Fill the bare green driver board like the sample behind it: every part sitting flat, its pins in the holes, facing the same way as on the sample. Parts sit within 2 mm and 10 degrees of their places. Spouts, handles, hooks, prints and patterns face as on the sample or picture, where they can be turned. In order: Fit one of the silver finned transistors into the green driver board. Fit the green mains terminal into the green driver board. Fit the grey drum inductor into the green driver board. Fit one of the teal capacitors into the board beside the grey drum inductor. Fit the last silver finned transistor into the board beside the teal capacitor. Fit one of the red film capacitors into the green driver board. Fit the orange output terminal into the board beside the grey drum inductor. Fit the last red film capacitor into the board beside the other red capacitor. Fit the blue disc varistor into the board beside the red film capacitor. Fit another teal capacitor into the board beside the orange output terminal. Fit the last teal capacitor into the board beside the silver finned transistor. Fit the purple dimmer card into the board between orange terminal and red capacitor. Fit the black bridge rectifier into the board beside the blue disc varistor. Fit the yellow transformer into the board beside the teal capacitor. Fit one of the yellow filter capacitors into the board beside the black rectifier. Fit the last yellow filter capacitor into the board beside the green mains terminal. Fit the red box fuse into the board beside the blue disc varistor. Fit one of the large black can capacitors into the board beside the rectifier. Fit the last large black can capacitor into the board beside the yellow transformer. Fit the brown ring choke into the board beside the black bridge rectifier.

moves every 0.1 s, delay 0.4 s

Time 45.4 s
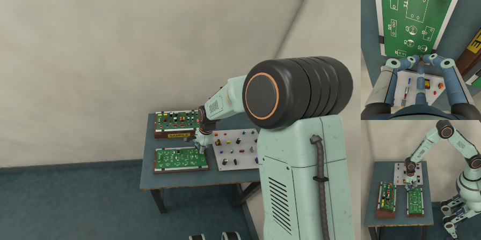C547 R528661354498600500519500598009t500488646i511506646m489506646e542533297

R500503500
hold
hold
Rt500506498i492495496m507496497
Rt500502499i497498499m503499499
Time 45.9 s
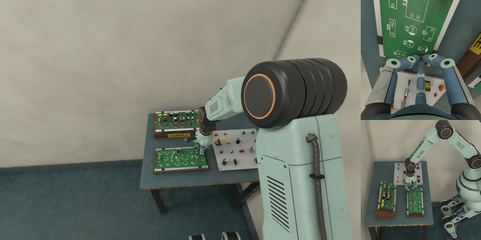C547 R528663354497600499519501598009t500488646i511506646m489506646e542534299

Rt500499500i501501500m499501500
Rt500497500i503502500m497502500
Rt500496500i504502500m496502500
hold
Ri502501500m498501500
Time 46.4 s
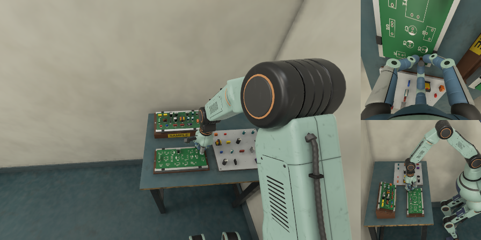C547 R528663354497600499519501598010t500488646i512507647m489507646e542534299

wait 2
R500498500
R500496500
R500491500t500499500
R502487501500501500500t500498500m499501500
R508488503501503500500i501501500
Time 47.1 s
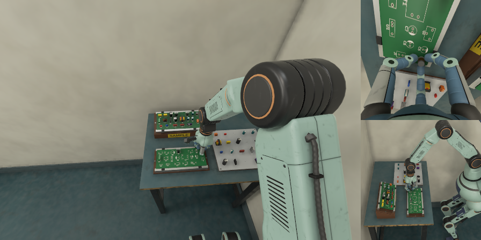C547 R528663354497600499519501598018t500484646i516509646m485509646e542535299

R516492506500506500500
R527496511500510500500
R537499516500513499500
R545500518500516499500
R549501519500519499500
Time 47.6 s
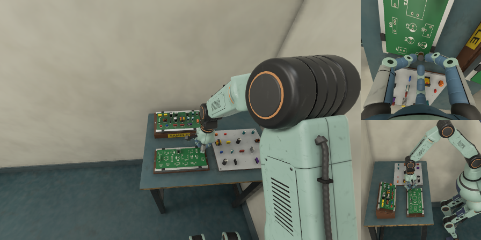C547 R530658354497600500521500598021t500482646i516509646m484509646e543532296

R551501521500520499500
R552500521500519499500
R552500521500519499500
R552500521500519499500
R551500521501519499500
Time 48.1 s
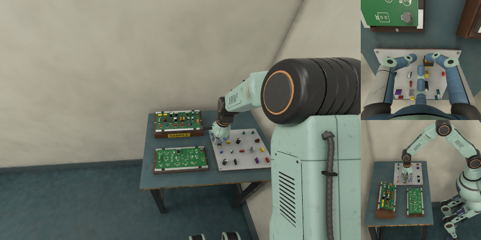C547 R548657361498600500543501590022t500481646i517510646m484510646e552535300

R552500521501519499500
R551501520500519499500
R550501520500519499500
R544502518500516499500
R537503515501513500500
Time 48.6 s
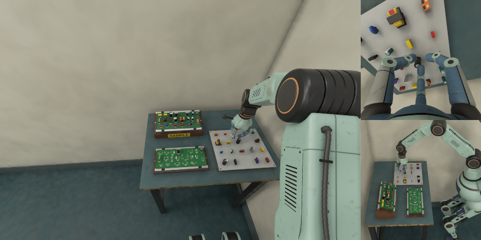C547 R580657374499600500575501566022t500481646i517510646m484510646e565543306

R526506511501510500500
R516508507500506499500
R507507503500503499500
R502504501
hold
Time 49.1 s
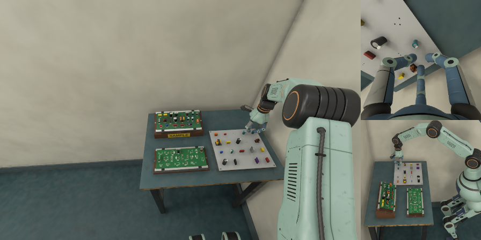C547 R605658384499600500592501539022t500481646i517510646m484510646e578556312

hold
R500500500
hold
hold
R500502500
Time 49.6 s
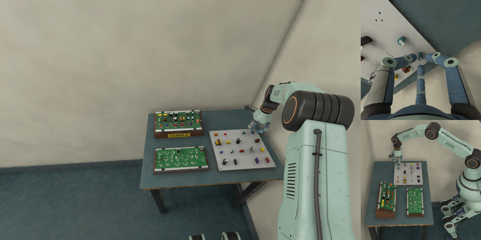C547 R609661386500600501594500533022t500481646i517510646m484510646e580560314

R500504500500501500500
R500506499
R500508499
R500507500
R500505501
R500503500
hold
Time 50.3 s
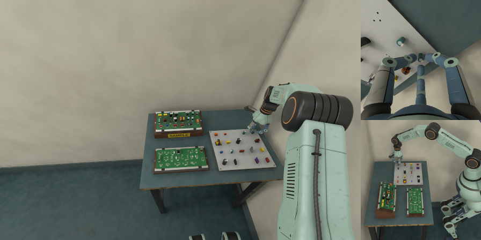C547 R609663386500600501595500532022t500481646i517510646m484510646e580561314

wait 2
Rt500504500i496498500m503498500
hold
Rt500504500i496498500
Rt500504500i496498500m503498500
Rt500504500i496498500m503498500
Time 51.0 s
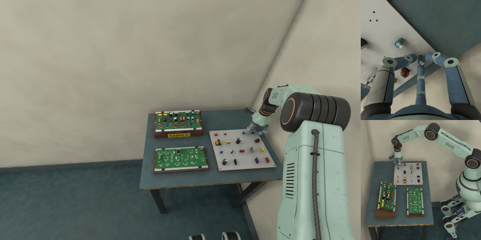C547 R609665386500600501595500532022t500481646i517510646m484510646e580562314

Rt500504500i496497500
Rt500501500i499499499m501500500
Rt500504498i495497497m505497498
Rt500507496i491494494m509495495
Rt500508495i489493493m510494493
